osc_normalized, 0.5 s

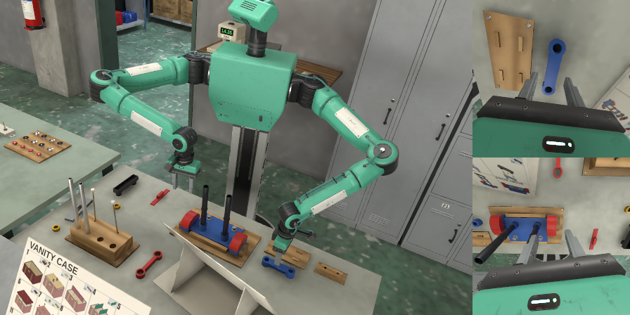R 503 -122 262, 0 1 -100, -2 -100 -1, 52. L 521 279 69, 0 0 -100, 98 -22 0, 50. Base. Camera 1537 269 1141, -82 -16 -55, -26 96 10

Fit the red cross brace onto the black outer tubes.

[0.454, -0.307, -0.424, -0.006, 0.002, -0.109, 0.06, 0.000, 0.000, 0.000, 0.000, 0.000, 0.000, 0.09, 0.000, 0.000, 0.000]
